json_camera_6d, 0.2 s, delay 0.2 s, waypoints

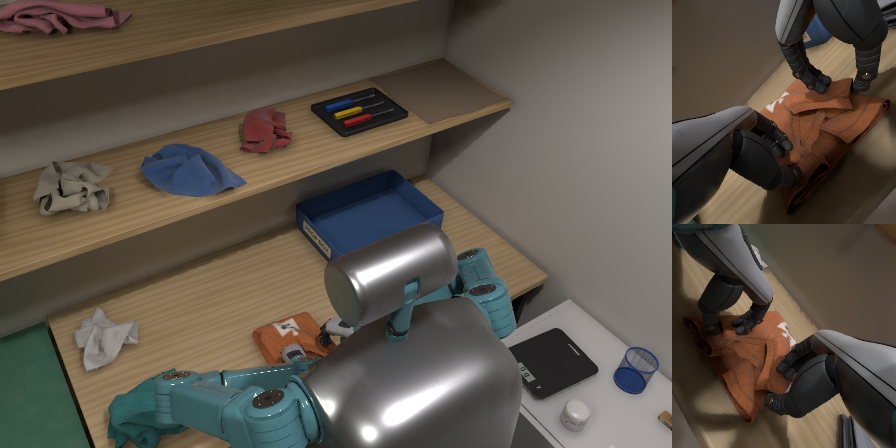R -4 322 1570, -15 69 71, -78 -53 35, 33, tips 15 23 124, 21 70 125, 4 70 125. L -105 379 1536, -9 66 74, 39 71 -58, 24, tips 15 -27 124, 21 -66 125, 4 -66 125. Base. Camera 1311, 4 -76 -65
{"right": {"position": [-0.004, 0.322, 1.570], "rotation": [-0.612, 0.499, -0.614, -0.777, -0.526, 0.347], "gripper": 0.033, "thumb": [0.015, 0.023, 0.124], "index": [0.021, 0.070, 0.125], "middle": [0.004, 0.070, 0.125]}, "left": {"position": [-0.105, 0.379, 1.536], "rotation": [0.915, -0.236, 0.327, 0.392, 0.712, -0.583], "gripper": 0.024, "thumb": [0.015, -0.027, 0.124], "index": [0.021, -0.066, 0.125], "middle": [0.004, -0.066, 0.125]}, "base": [0.000, 0.000, 0.000]}

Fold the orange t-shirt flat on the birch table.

{"right": {"position": [-0.007, 0.336, 1.587], "rotation": [-0.612, 0.498, -0.614, -0.776, -0.526, 0.347], "gripper": 0.033, "thumb": [0.015, 0.022, 0.124], "index": [0.021, 0.070, 0.125], "middle": [0.004, 0.070, 0.125]}, "left": {"position": [-0.105, 0.379, 1.537], "rotation": [0.915, -0.236, 0.326, 0.392, 0.712, -0.583], "gripper": 0.024, "thumb": [0.015, -0.026, 0.124], "index": [0.020, -0.066, 0.126], "middle": [0.004, -0.067, 0.125]}, "base": [0.000, 0.000, -0.001]}
